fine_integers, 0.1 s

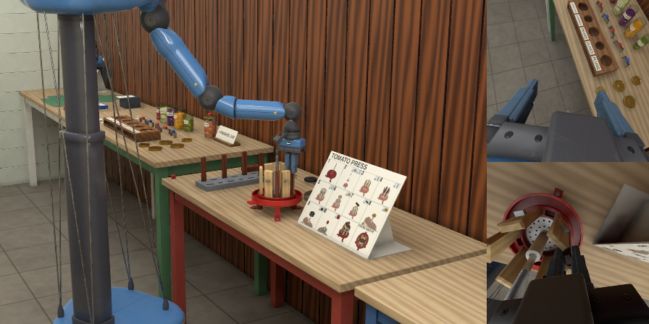R 292 -697 943, -1 0 -100, 6 -100 0, 15. L 460 512 1196, 53 41 -74, 62 -79 0, 94. Base. Camera -2069 -2101 1673, 80 55 -25, 57 -82 0
29213,-69705,94319,-31368,-1013,80,1466,45979,51227,119550,-25843,-8881,-9900,9400,0,0,0

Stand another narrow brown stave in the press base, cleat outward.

29217,-69716,94162,-31360,-1013,71,2575,46007,51221,119558,-25841,-8877,-9897,9400,12,9,1
